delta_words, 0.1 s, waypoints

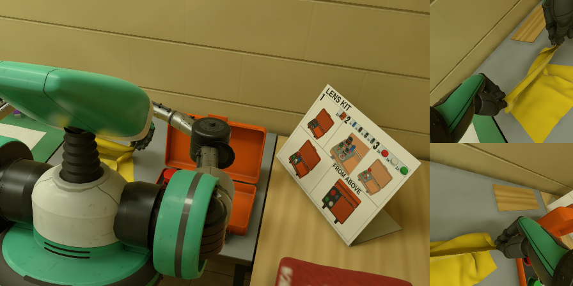R -210 849 1102, -21 97 -12, 73 23 64, 0, tips 14 44 124, 22 49 125, 6 50 126, -13 47 121, -28 49 110. L -407 859 1154, 4 99 -11, -52 -7 -85, 0, tips 14 -42 124, 22 -50 125, 5 -48 125, -13 -47 122, -27 -49 109. Base. Camera 950, 3 60 80, 100 -5 0

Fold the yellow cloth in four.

R left 3 down 8 near 13 tipnear 2 cw 4 tipleft 3t506537478i496477488m499487492r500500500l500500500 L left 3 down 9 near 14 tipnear 1 cw 2 tipleft 1t507461477i497524487m500511494r500500500l500499500 B499500500
